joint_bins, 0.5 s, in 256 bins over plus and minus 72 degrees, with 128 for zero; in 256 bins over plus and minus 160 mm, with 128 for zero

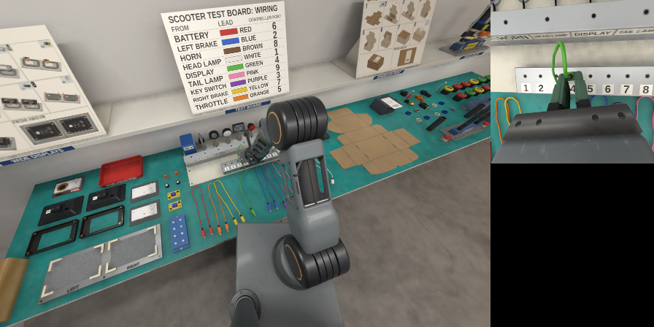R joints -17 39 117 150 13 -160, 533 166 883, 52 28 -81, 48 -88 1, 12. Torso joints 543. Base. Head 0 55. Camera 12 167 1559, 57 0 -82, 0 -100 0

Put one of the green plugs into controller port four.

128 132 127 133 130 123 0 128 128 128 128 128 128
